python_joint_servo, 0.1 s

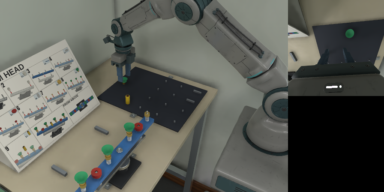R joints -6 49 -20 78 18 56 -17, 667 -58 90, -1 1 -100, -1 -100 -1, 46. Torso joints 566. Base. Camera 97 761 738, 40 -69 -60, -86 -51 2
arm.servo_j([-0.109, 0.860, -0.343, 1.363, 0.315, 0.985, -0.295])
arm.gripper.move(0.046)
torso.move(0.566)
base.move(0.000, 0.000, 0.000)

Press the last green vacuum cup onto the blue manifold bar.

arm.servo_j([-0.020, 0.971, -0.330, 1.189, 0.320, 1.037, -0.332])
